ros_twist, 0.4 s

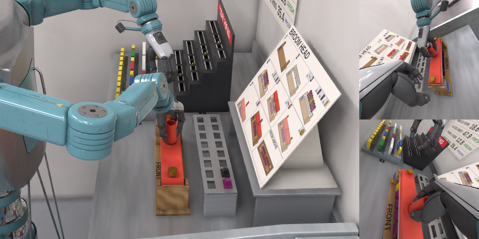R 508 -14 135, 0 -1 -100, 61 80 -1, 23, tips 15 26 124, 23 63 125, 7 65 126. L 487 186 213, 0 0 -100, -62 79 0, 40, tips 15 -19 124, 24 -74 125, 6 -74 125. Base. Camera 460 -1185 899, 5 85 -52, 100 -5 2

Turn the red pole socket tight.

right_twist: {linear: {x: 0.001, y: 0.000, z: 0.002}, angular: {x: 0.01, y: -0.01, z: -1.81}}
right_gripper: {position: 0.007}
right_thumb: {thumb_x: 0.001, thumb_y: 0.009, thumb_z: -0.003}
right_index: {index_x: -0.002, index_y: -0.008, index_z: -0.002}
right_middle: {middle_x: -0.001, middle_y: -0.009, middle_z: -0.003}
left_twist: {linear: {x: 0.000, y: 0.000, z: 0.000}, angular: {x: 0.00, y: 0.00, z: 0.00}}
left_gripper: {position: 0.040}
left_thumb: {thumb_x: 0.000, thumb_y: 0.000, thumb_z: 0.000}
left_index: {index_x: 0.000, index_y: 0.000, index_z: 0.000}
left_middle: {middle_x: 0.000, middle_y: 0.000, middle_z: 0.000}
cmd_vel: {linear: {x: 0.000, y: 0.000}, angular: {z: 0.000}}
